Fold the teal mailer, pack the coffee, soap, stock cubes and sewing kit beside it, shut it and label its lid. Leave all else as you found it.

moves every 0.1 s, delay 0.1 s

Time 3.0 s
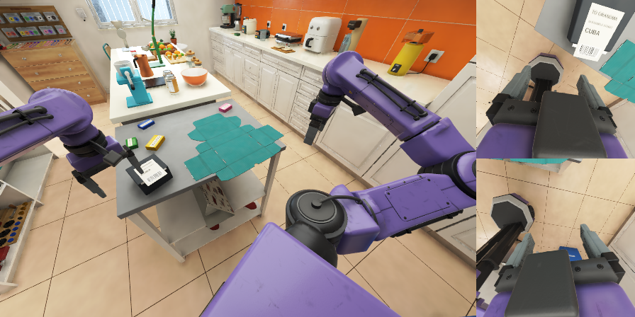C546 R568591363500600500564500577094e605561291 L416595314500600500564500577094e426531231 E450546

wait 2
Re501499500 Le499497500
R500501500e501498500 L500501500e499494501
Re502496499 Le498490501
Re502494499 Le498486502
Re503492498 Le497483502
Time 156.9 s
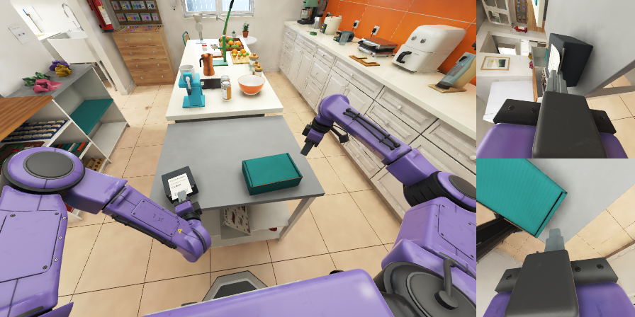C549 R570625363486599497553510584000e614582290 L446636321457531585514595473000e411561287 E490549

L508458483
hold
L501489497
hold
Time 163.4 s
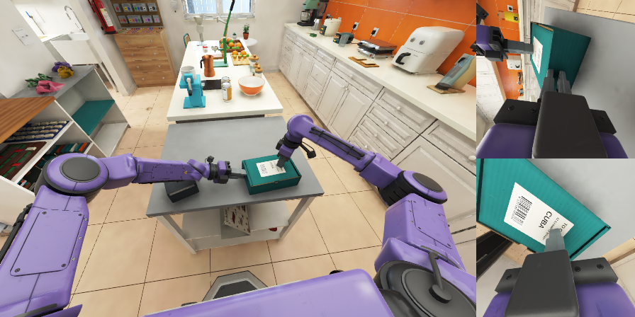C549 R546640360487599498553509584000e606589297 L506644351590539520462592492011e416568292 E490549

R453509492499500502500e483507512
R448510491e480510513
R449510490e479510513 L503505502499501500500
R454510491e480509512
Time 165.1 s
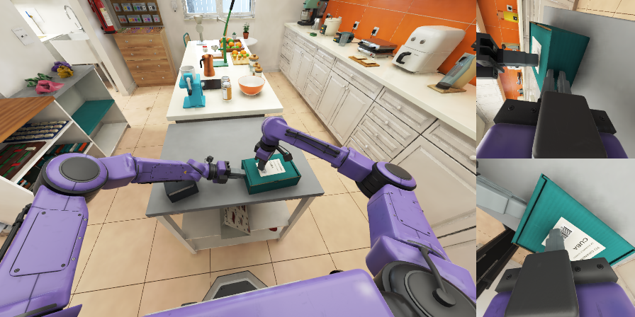C549 R524640355489599497554508584000e596590305 L506645351590539520462592492010e416568292 E490549

R517474508500500502540e510490496 L478482496500500500540
R533465513500500502540e515487493 L470468494500500500540
R546461516500500501540e519484490 L468459491500500500540
R555460520500500501515e520482489 L469454492500500500540
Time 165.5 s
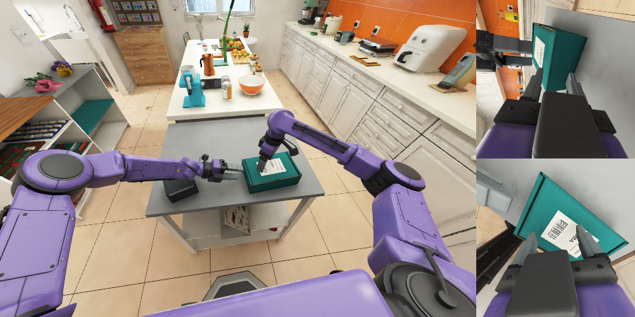C549 R529632356487599497553510584091e598587303 L500639349590539520462592491058e413563289 E490549

R560460522e518481490 L470452493500500500536
R562461524e515483491 L470452494e486457478
R559463523e511484493 L472453494e491458477
R543472516e506489497 L478465495
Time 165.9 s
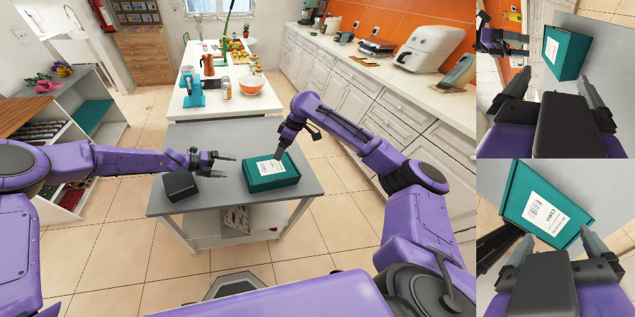C549 R547621363486599497553510584094e604582299 L491625347590539520462592491094e406551283 E490549

hold
R509493503500500499500 L494492498
R502499502
hold
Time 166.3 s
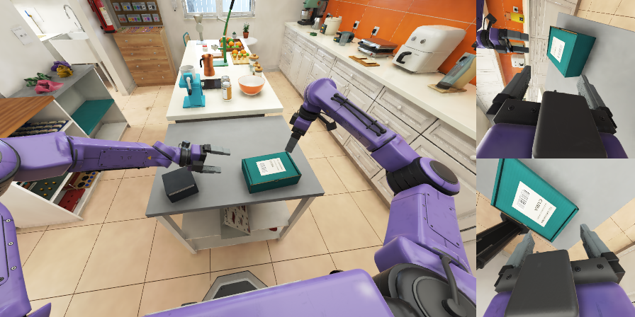C549 R556614367486599497553510584094e606579299 L486617346590539520462592491094e405543279 E490549

hold
hold
hold
hold
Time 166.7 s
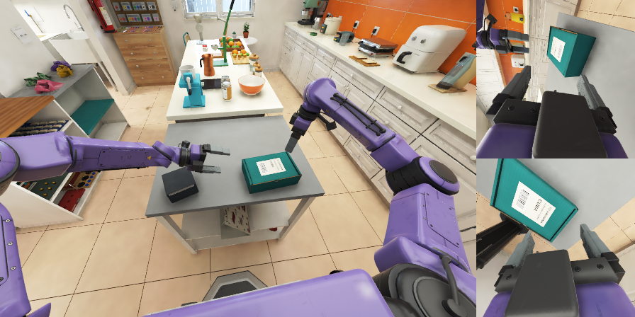C549 R556614367486599497553510584094e606579299 L486617346590539520462592491094e405543278 E490549

hold
hold
hold
hold
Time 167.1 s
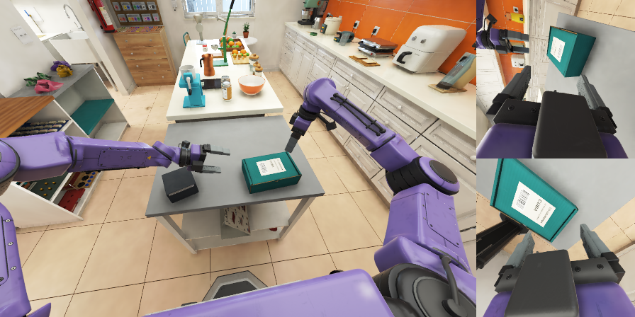C549 R556615367486599497553510584094e606579299 L486618346590539520462592491094e405543278 E490549

hold
hold
hold
hold
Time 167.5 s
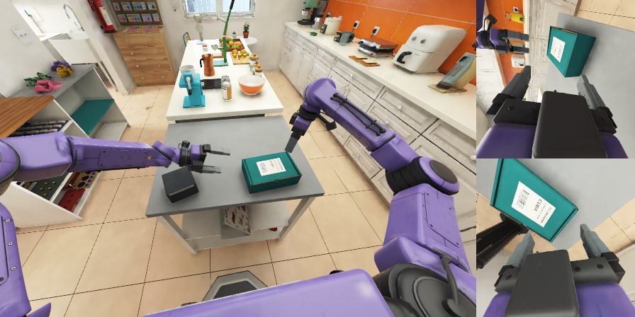C549 R555614367486599497553510584094e606579299 L486617346590539520462592491094e405543278 E490549

done
